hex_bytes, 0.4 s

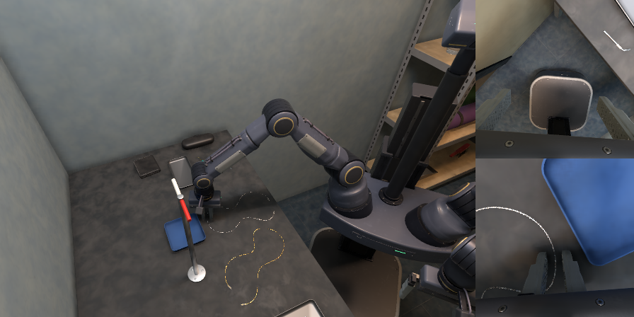R -120 952 683, 0 100 0, -100 0 0, 18. L 471 783 296, 0 100 0, -91 0 41, 110. Base. Camera 964, 0 69 72, 100 0 0

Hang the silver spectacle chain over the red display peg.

8047FF80A800800800FEE800800800800800800000800800800
